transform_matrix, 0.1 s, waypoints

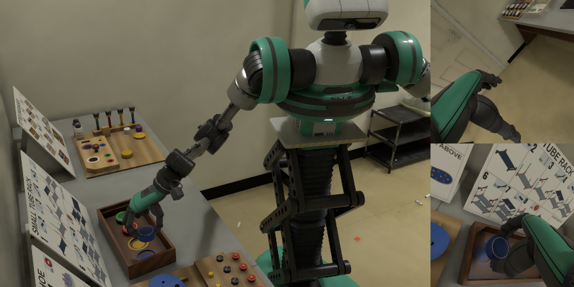R 254 -596 109, 0 -1 -100, 1 -100 1, 47, tips 14 15 125, 24 77 126, 6 78 125, -10 43 56, -22 42 51. L 456 230 314, 0 0 -100, -100 0 0, 96, tips 15 12 123, 21 -106 124, 4 -106 125, -13 -107 122, -28 -104 102. Base. Camera 1169 -554 844, -87 15 -46, 17 99 -1
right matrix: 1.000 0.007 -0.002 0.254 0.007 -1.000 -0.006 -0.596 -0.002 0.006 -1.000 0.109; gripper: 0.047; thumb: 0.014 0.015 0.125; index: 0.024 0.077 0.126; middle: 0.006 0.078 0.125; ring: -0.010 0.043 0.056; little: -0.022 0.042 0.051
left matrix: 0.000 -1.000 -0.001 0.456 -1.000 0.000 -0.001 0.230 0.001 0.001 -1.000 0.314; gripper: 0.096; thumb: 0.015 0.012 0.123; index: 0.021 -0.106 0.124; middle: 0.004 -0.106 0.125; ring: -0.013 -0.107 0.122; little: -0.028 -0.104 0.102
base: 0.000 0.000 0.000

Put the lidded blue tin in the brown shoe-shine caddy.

right matrix: 1.000 0.007 -0.001 0.254 0.007 -1.000 -0.006 -0.597 -0.001 0.006 -1.000 0.095; gripper: 0.033; thumb: 0.015 0.033 0.122; index: 0.023 0.068 0.124; middle: 0.006 0.069 0.123; little: -0.021 0.041 0.052
left matrix: 0.000 -1.000 0.000 0.456 -1.000 0.000 -0.001 0.230 0.001 0.000 -1.000 0.314
base: 0.000 0.000 0.001
